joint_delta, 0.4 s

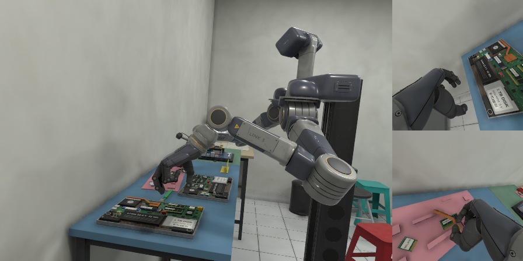R joints 43 59 -85 88 21 -83 95, 585 -225 45, 16 14 -98, 68 -73 0, 1, tips 20 32 109, 20 52 105, 7 44 65, -10 41 58, -22 41 52. L joints 93 65 -74 109 58 -77 19, 433 426 152, 0 0 -100, -98 -20 0, 52, tips 15 -13 124, 24 -80 125, 7 -80 125, -10 -40 66, -22 -39 60. Torso joints 603. Base. Camera 260 1133 404, 17 -98 -11, -98 -18 7

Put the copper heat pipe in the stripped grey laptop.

R409430474599410404661499t498506495i500498501m500500500r500500500l501500500 L500500500500499500500501t500501500r500500500l500499500 B500500500
